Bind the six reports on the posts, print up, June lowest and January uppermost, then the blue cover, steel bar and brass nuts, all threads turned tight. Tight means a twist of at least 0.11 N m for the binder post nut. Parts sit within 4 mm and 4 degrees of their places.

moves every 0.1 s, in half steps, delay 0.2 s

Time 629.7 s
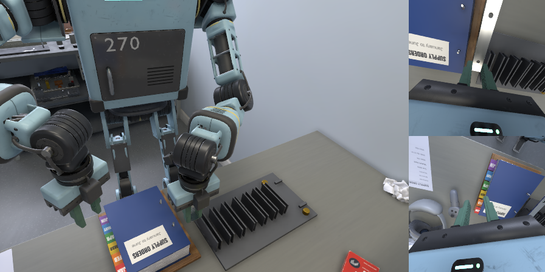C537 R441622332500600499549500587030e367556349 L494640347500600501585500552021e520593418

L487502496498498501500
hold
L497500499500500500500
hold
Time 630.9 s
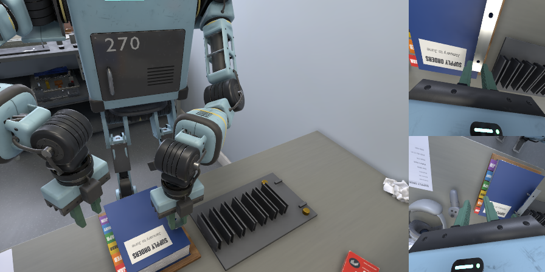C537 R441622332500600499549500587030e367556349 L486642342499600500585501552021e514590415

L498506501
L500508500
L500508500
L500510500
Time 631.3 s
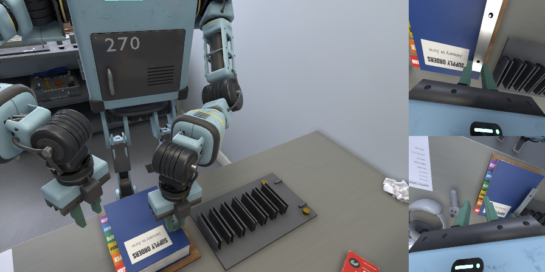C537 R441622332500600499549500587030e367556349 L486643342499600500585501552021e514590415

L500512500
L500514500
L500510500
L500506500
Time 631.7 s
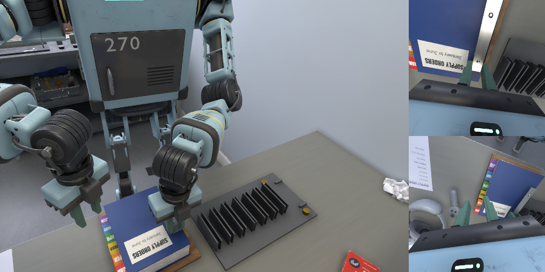C537 R441622332500600499549500587030e367556349 L486645342499600500585501552021e513591415

hold
hold
hold
L500502500500500500512
L500500500
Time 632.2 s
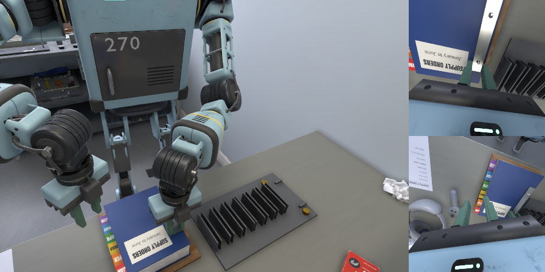C537 R441622332500600499549500587030e367556349 L486646342499600500586501552021e513591415

hold
L503496501
L503486501
L500474500
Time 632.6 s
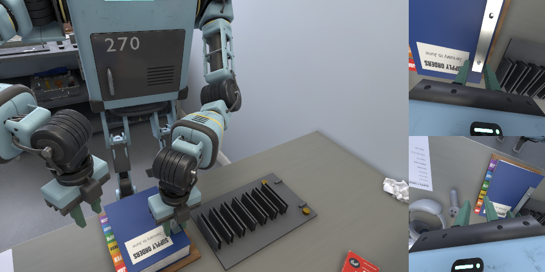C537 R441622332500600499549500587030e367556349 L486646342499600500586501552033e513591415

L499460498
L504454503501496502495
L523458526497474511500
L548470554495450521500e561552565
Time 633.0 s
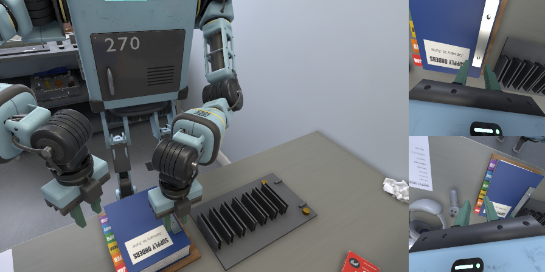C537 R441622332500600499549500587030e367556349 L486638343499600500585501553028e515590415

L570484570490434523500e567568594
L578492572487426523500
L579502574486424525500
L582506570484426526500
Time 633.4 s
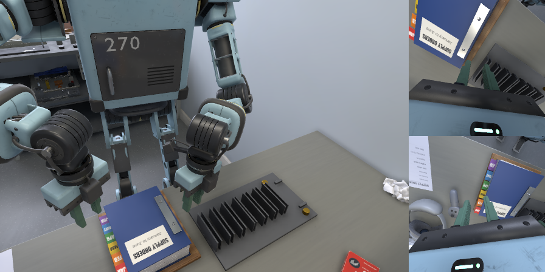C537 R441622332500600499549500587030e367556349 L499633356485598488552518583028e527603433

L583512569483428527500
L585516569483430529500
L584518567485432532500
L583520565485434537500
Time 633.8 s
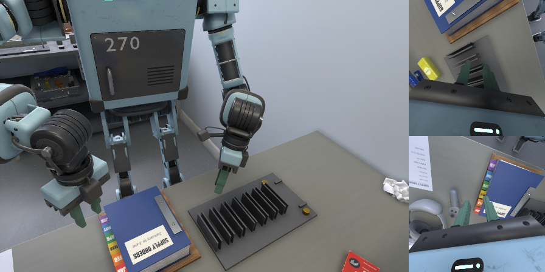C537 R441622332500600499549500587030e367556349 L517635371477591465496535594028e530614461

L581526566489434540500
L581528566492432540500
L581530566493430542500
L581532566495432543500
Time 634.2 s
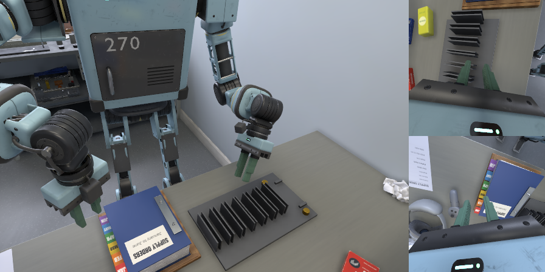C537 R441622332500600499549500587030e367556349 L538641387475578443436531570028e522618484

L572530560499438541500
L561526552501446536500
L548520540501458529500
L535514529502470521500
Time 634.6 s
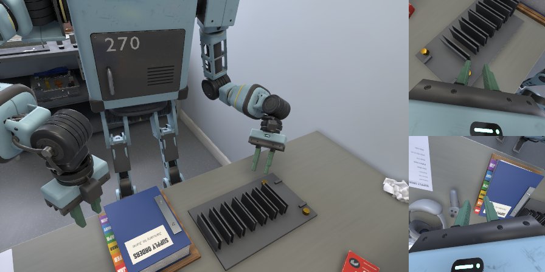C537 R441622332500600499549500587030e367556349 L552646399480571432408510537028e512619493

L519508515501484511500
L505504506502494504500
hold
hold
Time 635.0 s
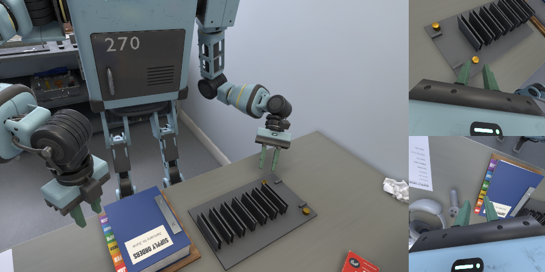C537 R441622332500600499549500587030e367556349 L556648403483570430403499523028e510619494

hold
L497516481502500499500
L495534464
L494534463502500499500
L494528471
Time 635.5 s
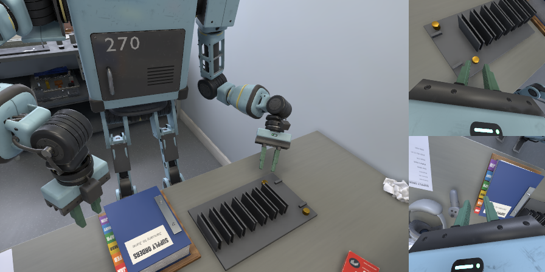C537 R441622332500600499549500587030e367556349 L556651400483570431403500523028e510619491

L496518479502498499500
L499510489502498499472
L500504496
hold
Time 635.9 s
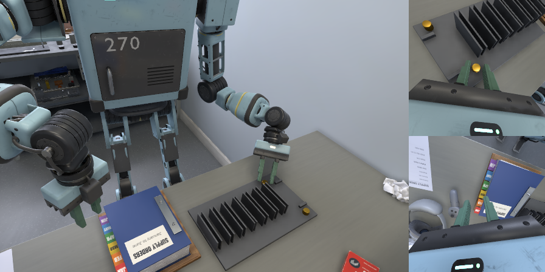C537 R441622332500600499549500587030e367556349 L555656395484571432403500523028e510620487

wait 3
L500500500
L500492500
L500482500
L500466500
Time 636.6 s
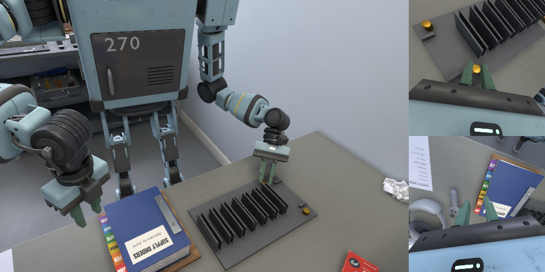C537 R441622332500600499549500587030e367556349 L555656394484571432403500523018e510620487

L495454498501504502500
L470444495504518507500
L443438489508532512500
L419436483510542515500
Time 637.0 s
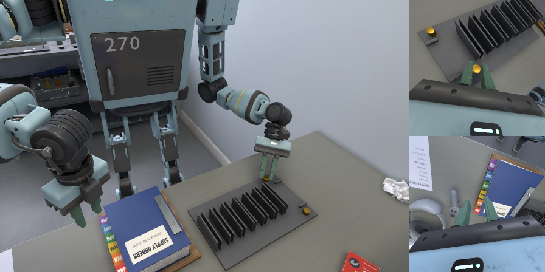C537 R441622332500600499549500587030e367556349 L554648394482572433403499525018e512620486

L408438480513548516500
L400444477517548511500e552490453
L397452475520544508500e571482459
L397466470522534502500e555482449
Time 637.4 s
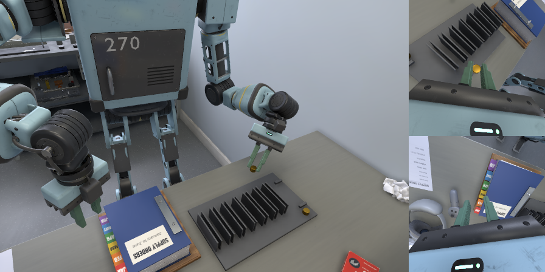C537 R441622332500600499549500587030e367556349 L536635390456574449416486553018e522619478

L397478466522524495500e506492429
L396490460518514491500
L396502457511506486500
L402514454499496485500
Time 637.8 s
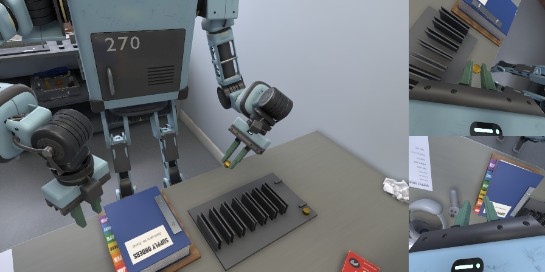C537 R441622332500600499549500587030e367556349 L514628383447580473430477568018e525616465

L405524452488490486500
L411530454474490493500
L419532456465492502500
L438528467467498506500e465510536
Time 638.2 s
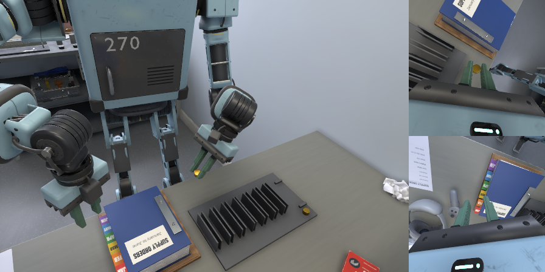C537 R441622332500600499549500587030e367556349 L490633372457584466426488566018e513618461

L457522477474502507500
L471516483481504507500
L478512489488504506500
L485510492491504505500
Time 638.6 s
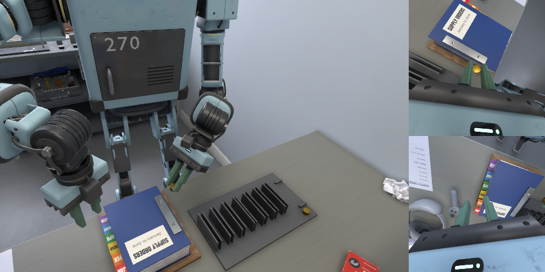C537 R441622332500600499549500587030e367556349 L480637367454574452426498567018e507620467

L488508495495504503500
L494504497
hold
hold
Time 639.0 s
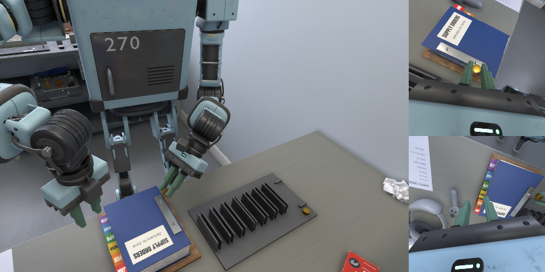C537 R441622332500600499549500587030e367556349 L476639365450570449428499570018e506620468

hold
hold
L493502490500498500500
L485502481
L485502481499498498500
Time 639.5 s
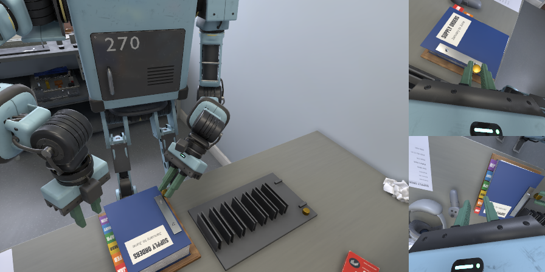C537 R441622332500600499549500587030e367556349 L476639364450570449428499569018e506620467

L491502487
L496502493500498500500
L499504498
L500506500
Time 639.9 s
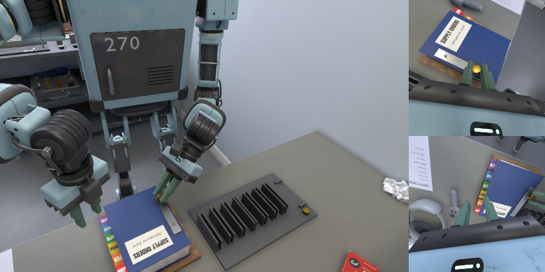C537 R441622332500600499549500587030e367556349 L473640361451570448427500568018e504619464

L500506500
L500506500
L500508500
L500508500
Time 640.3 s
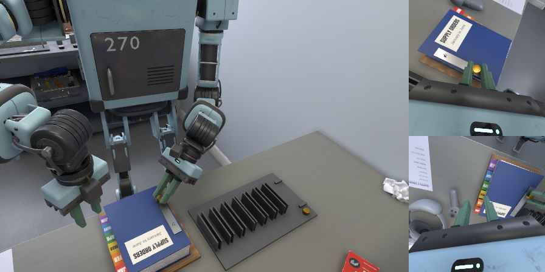C537 R441622332500600499549500587030e367556349 L473641361451570448427500568018e504619465

L500506500
L502506499
hold
hold
L502506499500500500512
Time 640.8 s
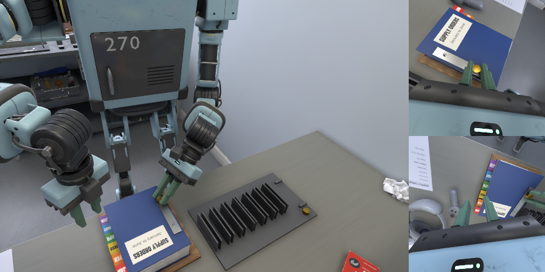C537 R441622332500600499549500587030e367556349 L473642361451570448427500568018e504619465

hold
hold
hold
hold
hold
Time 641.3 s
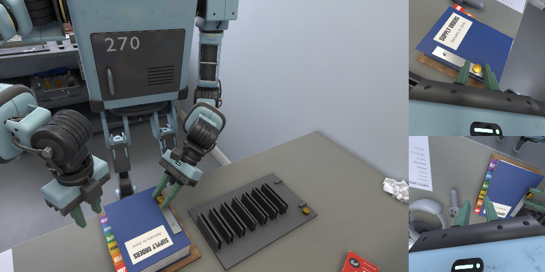C537 R441622332500600499549500587030e367556349 L474643361451570448427500568030e504619465

L501494502
L503484505
L506472508
L509460509
L531458511502494499500
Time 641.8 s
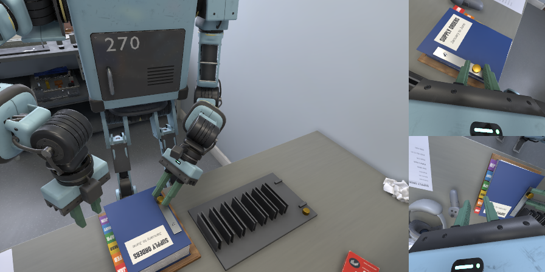C537 R441622332500600499549500587030e367556349 L474640361451570448427500568030e504620465

L566468515504486500500e529502512
L598480519504480500500e541502519
L616488519506478499500e544500520
L622496518507478501500e544496520
